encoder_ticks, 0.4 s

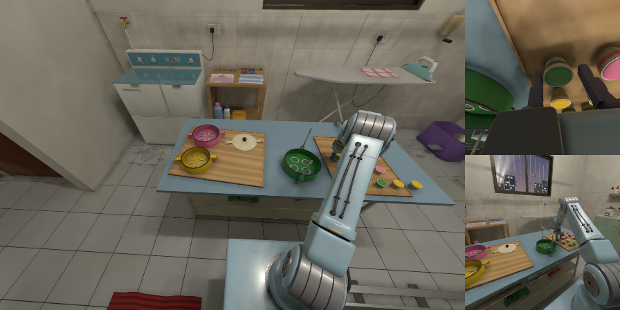R joints 28 56 -7 71 -9 62 -54, 603 -336 39, 0 0 -100, 1 -100 0, 51. Torso joints 468. Base. Camera 19 188 674, 67 3 -74, 4 -100 0
2364,2684,1963,2861,1945,2753,1433,51,468,0,0,2048

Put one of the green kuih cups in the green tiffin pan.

2365,2688,1963,2857,1945,2753,1433,38,468,0,0,2048
